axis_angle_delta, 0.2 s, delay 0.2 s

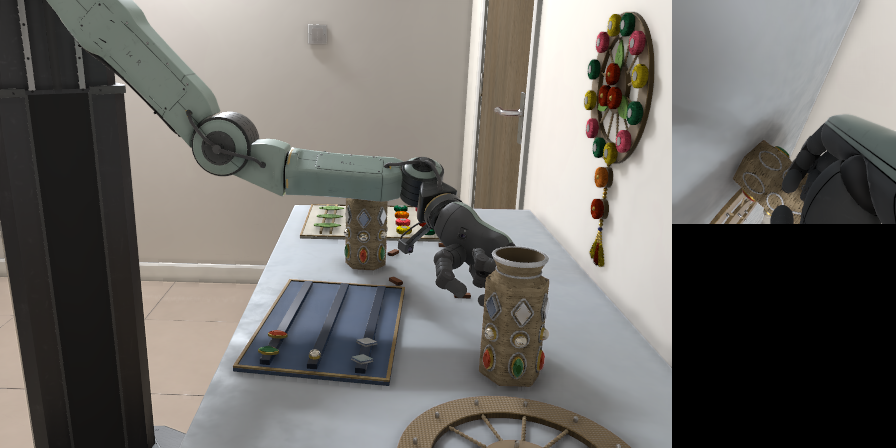R 669 404 80, 64 -72 -27, 66 69 -28, 7, tips 22 38 129, 24 74 131, 8 53 90, -14 48 80. Camera 1261 -188 431, -82 50 -29, 52 85 1

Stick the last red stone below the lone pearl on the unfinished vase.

position: -2.4 -2.6 -0.1; rotation: 0.79 -0.08 -0.61 17.1; thumb: 0.0 0.0 0.0; index: 0.0 0.0 0.0; middle: 0.0 0.0 0.0; ring: 0.0 0.0 0.0
